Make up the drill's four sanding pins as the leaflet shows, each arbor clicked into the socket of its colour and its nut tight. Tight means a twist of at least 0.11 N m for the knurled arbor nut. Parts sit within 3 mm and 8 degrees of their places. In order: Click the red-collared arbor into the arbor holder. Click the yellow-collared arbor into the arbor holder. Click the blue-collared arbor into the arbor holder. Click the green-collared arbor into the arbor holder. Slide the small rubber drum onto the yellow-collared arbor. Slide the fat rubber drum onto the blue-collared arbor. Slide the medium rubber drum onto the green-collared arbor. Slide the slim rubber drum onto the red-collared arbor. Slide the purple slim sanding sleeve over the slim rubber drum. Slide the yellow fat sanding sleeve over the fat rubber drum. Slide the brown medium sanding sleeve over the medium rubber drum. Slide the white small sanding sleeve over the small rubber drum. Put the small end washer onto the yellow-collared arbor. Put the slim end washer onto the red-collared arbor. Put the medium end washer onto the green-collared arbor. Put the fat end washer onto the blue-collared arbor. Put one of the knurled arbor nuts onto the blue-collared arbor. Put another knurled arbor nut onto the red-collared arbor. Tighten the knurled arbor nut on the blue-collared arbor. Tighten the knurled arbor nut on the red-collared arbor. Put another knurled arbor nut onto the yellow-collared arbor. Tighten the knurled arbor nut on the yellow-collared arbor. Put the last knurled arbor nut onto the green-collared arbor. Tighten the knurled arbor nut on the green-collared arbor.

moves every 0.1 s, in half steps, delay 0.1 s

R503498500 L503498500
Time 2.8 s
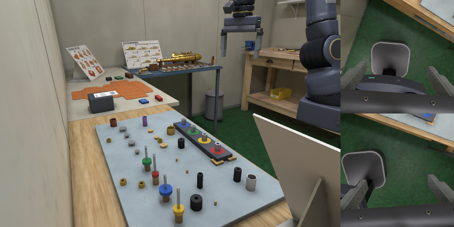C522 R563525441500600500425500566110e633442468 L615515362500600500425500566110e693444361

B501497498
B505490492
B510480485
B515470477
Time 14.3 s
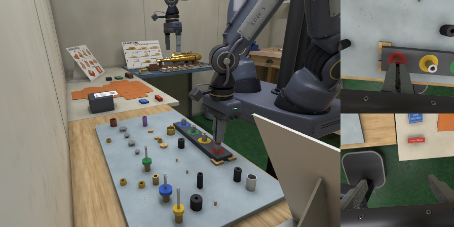C522 R506525524500600500457500590110e581442522 L536577385500600500457500590005e580453382

hold
hold
L502488499
L502466499
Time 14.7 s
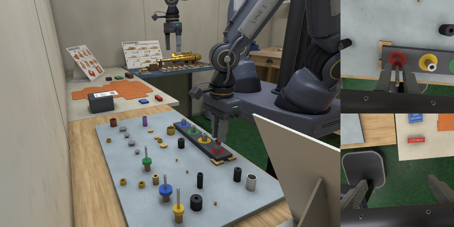C522 R506525524500600500457500590110e581442522 L536576385500600500457500590020e581453382

L500442500
L502430499
L494434487
L483456465
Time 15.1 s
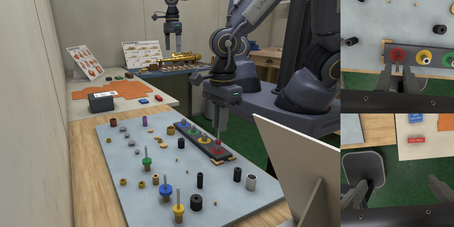C522 R506525524500600500457500590110e581442522 L536565385500600500457500590020e589449382

L468472438
L459484419
L451490407
L449496401
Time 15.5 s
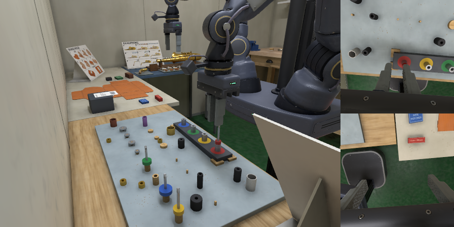C522 R506525524500600500457500590110e581442522 L530558373500600500457500590020e590450379

L452500404
L450504403
L450508406
L449512404
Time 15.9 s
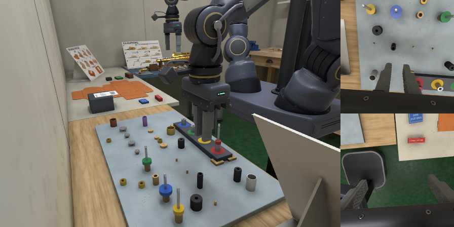C522 R506525524500600500457500590110e581442522 L518558352500600500457500590020e582457372

L453516411
L456520416
L467528434
L480532462
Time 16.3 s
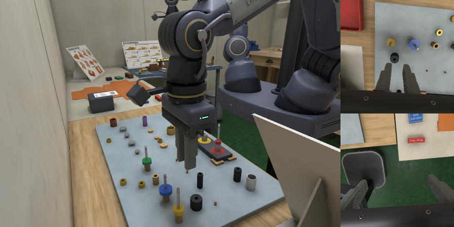C522 R506525524500600500457500590110e581442522 L508561332500600500457500590020e572470363

L493528482
L499512496
hold
hold
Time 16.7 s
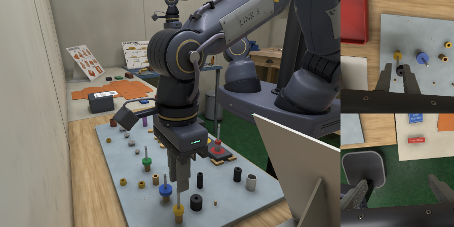C522 R506525524500600500457500590110e581442522 L505567327500600500457500590020e568476361

L500514500
L498534501
L498552501
L501558502
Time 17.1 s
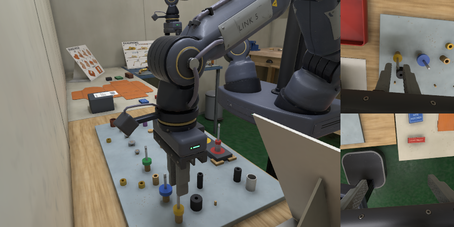C522 R506525524500600500457500590110e581442522 L505570327500600500457500590020e567477360

L503548500
L503530500
L501512502
hold
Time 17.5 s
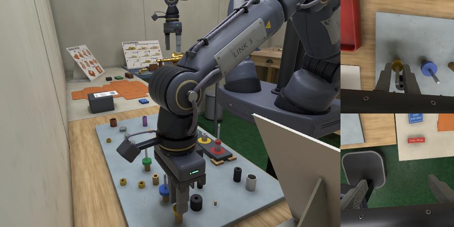C522 R506525524500600500457500590110e581442522 L505580327500600500457500590020e564482359

hold
hold
L502498499500500500480
hold
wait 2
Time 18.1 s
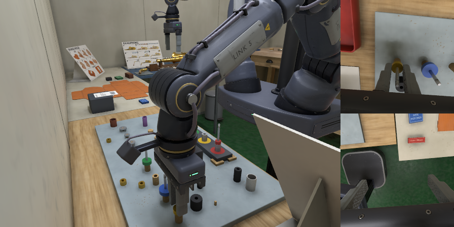C522 R506525524500600500457500590110e581442522 L504581327500600500457500590016e564482359

hold
hold
L503486500
L503466500
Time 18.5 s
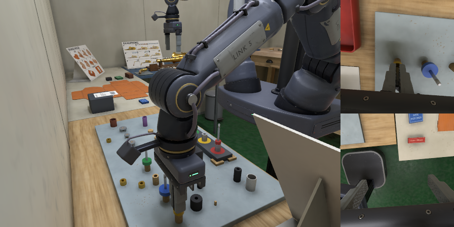C522 R506525524500600500457500590110e581442522 L505581327500600500457500590005e564482359

L504442505
L505426512
L509420529
L519430555
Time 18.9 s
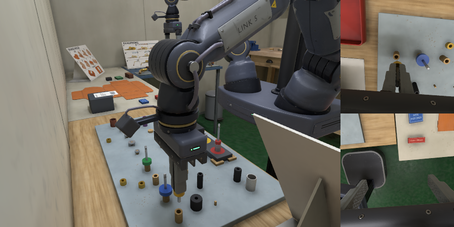C522 R506525524500600500457500590110e581442522 L505568328500600500457500590005e567476361

L527446577
L533462593
L535476599
L534488597
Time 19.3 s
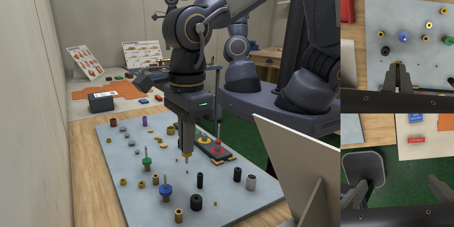C522 R506525524500600500457500590110e581442522 L511558346500600499457500590005e575463368

L534494597
L535500602
L537504600
L535508599
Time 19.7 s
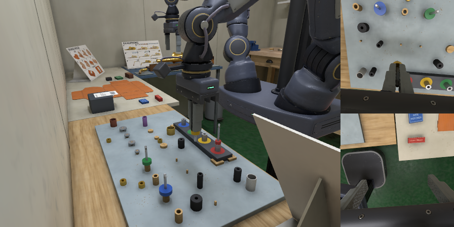C522 R506525524500600500457500590110e581442522 L518557367500600499457500590005e581455377

L534512597
L534518597
L533524593
L529528583
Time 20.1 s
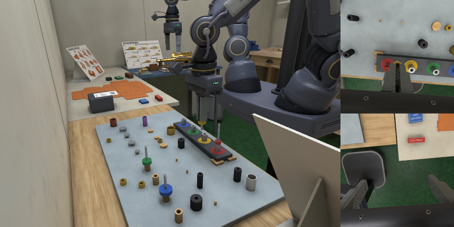C522 R506525524500600500457500590110e581442522 L525561388500600499457500590005e583451384

L524532564
L517534541
L509526516
L504512505
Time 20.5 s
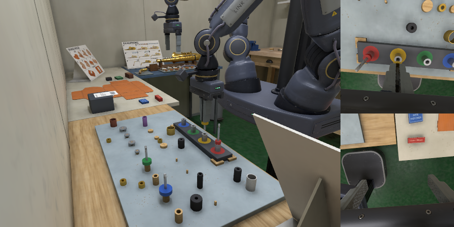C522 R506525524500600500457500590110e581442522 L528568400500600500457500590005e580451391

L503502500
hold
hold
L502504499
L502510499
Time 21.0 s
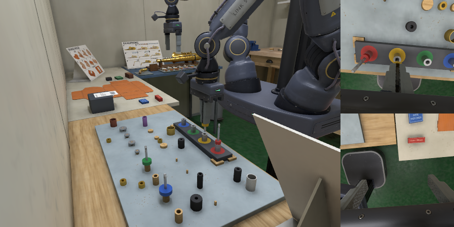C522 R506525524500600500457500590110e581442522 L529569401500600500457500590005e579451391

L502514499
L502516499
L502524499
L502530499
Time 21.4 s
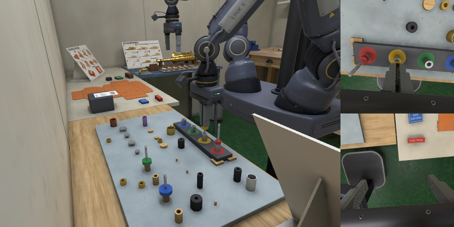C522 R506525524500600500457500590110e581442522 L528572401500600500457500590005e577453391

L503532500
L503526500
L503520500
hold
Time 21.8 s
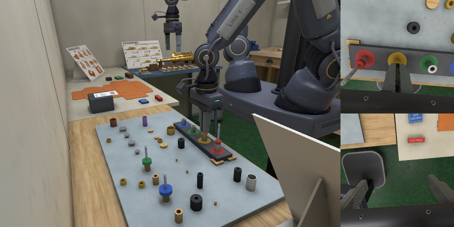C522 R506525524500600500457500590110e581442522 L528577401500600500457500590005e573455392

L503506500
L503494500
L503492500
hold
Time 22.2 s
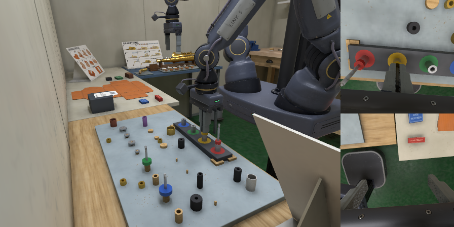C522 R506525524500600500457500590110e581443522 L528577401500600500457500590005e574455392

hold
hold
L503492500500500500515
hold
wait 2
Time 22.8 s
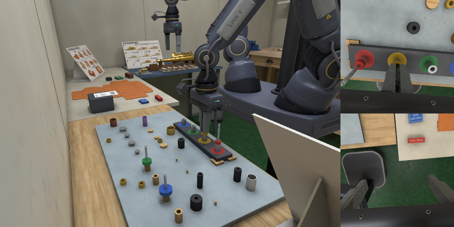C522 R506525524500600500457500590110e581442522 L528577401500600500457500590005e574455392

hold
hold
L502496499
L502478499
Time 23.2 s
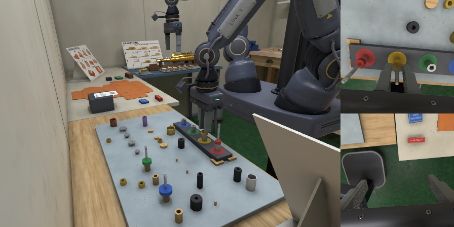C522 R506525524500600500457500590110e581442522 L528576401500600500457500590020e574454392

L502454499
L498434491
L492422478
L478428453
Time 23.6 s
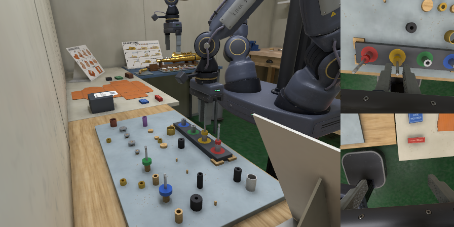C522 R506525524500600500457500590110e581442522 L528567400500600500457500590020e581451391

L467442431
L459462413
L456476406
L456490406
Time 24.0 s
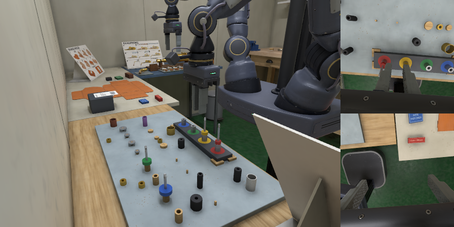C522 R506525524500600500457500590110e581442522 L521554386500600500457500590020e585450385

L453500406
L452508404
L453514406
L454522407
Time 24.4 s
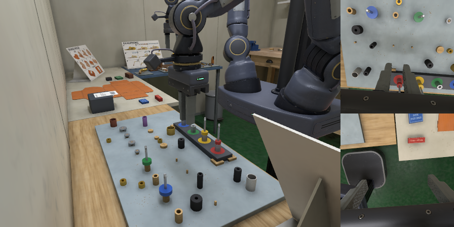C522 R506525524500600500457500590110e581442522 L511554366500600500457500590020e578456378

L457532410
L462542419
L467550431
L480548459
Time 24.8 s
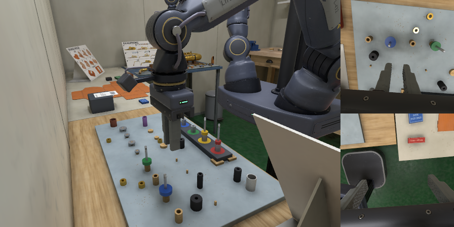C522 R506525524500600500457500590110e581442522 L501560347500600500457500590020e568468370

L491542481
L499524496
hold
hold
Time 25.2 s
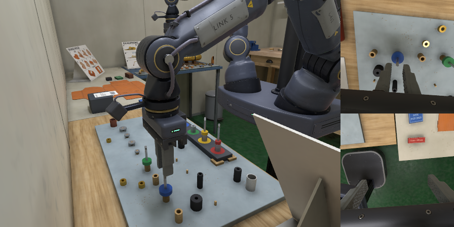C522 R506525524500600500457500590110e581442522 L498569341500600500457500590020e563476367

hold
L500512500
L498528501
L500542500
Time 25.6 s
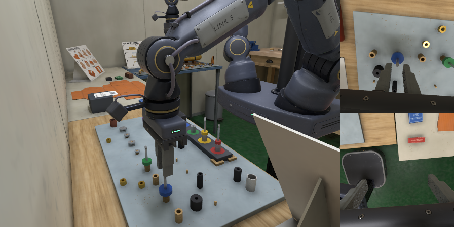C522 R506525524500600500457500590110e581442522 L498570341500600500457500590020e563476367

L503548500
L503538500
L501524502
L501510502
